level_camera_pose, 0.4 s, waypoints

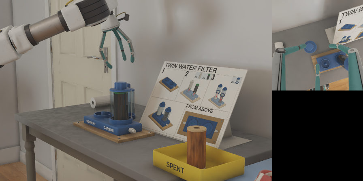R -60 181 1818, 30 95 10, -15 15 -98, 97, tips 0 -55 199, 47 27 199, -48 28 199. Camera 444, 0 17 99, 100 1 0
R485545705530595510485515402097t500500500i500500500m500500500

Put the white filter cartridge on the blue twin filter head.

R471546742529594517530508405097
